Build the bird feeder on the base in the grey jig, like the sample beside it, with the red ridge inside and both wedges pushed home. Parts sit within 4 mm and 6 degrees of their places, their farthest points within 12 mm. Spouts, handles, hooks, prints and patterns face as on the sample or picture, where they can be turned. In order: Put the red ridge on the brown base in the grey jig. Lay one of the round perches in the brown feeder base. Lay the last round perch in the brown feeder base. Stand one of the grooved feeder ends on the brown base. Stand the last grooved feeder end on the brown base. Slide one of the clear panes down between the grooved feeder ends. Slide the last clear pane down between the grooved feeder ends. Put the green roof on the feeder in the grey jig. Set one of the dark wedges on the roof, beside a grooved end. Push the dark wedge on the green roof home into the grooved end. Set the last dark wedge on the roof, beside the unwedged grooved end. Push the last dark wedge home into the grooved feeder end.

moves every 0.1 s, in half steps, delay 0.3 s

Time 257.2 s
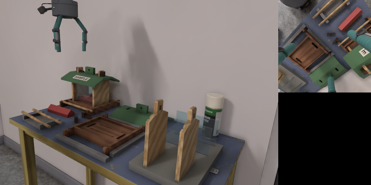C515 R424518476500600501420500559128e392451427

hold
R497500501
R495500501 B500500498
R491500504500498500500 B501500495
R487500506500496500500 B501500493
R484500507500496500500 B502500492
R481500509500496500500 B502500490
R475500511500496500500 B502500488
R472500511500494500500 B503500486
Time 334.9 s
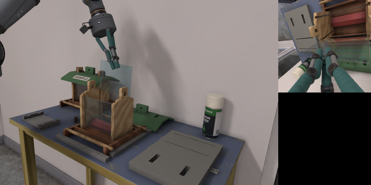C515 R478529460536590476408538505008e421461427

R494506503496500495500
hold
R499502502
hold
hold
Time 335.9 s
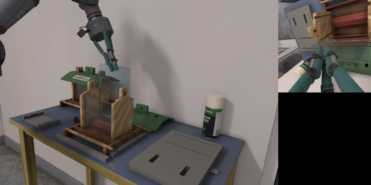C515 R476532461540588473410543504008e419462429

R500568500
R499572502
R498570499
R498566499
R499560497
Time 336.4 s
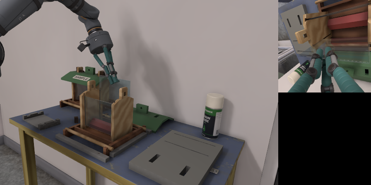C515 R476547461540587473410543504008e421466430

R500546500
R500532500
R500518500
R500510500
hold
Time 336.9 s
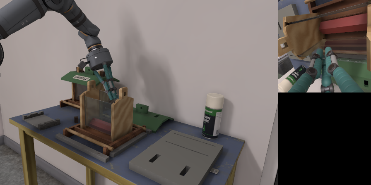C515 R476562461540587473410543504008e423472433

hold
hold
R502500501
hold
hold
hold
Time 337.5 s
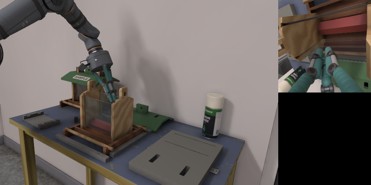C515 R476564461540588473410543504008e424473433

R500502500500500500514
hold
R498504499
hold
hold
R500492500
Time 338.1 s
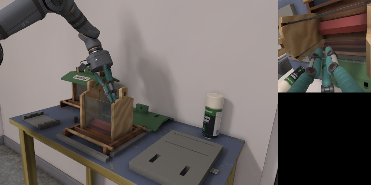C515 R476564461540587473410543504014e424474434

R500484500
R500470500
R500456500
R502444504
R508440510503500499500
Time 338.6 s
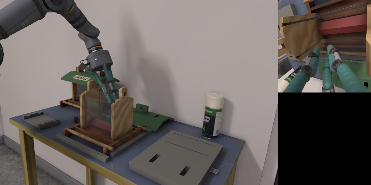C515 R476563461540588473410543504022e423473433

R520456521506498501500
R535478535509498501500
R548508552516498500500
R558532567521498501500
R564544573525496501500
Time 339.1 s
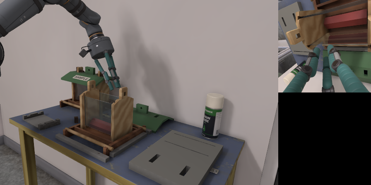C515 R478549463540588476409542504022e423468431

R564550577527496502500
R563552579530496501500
R559554581531494499500
R552550577528494500500
R544544568523496500500
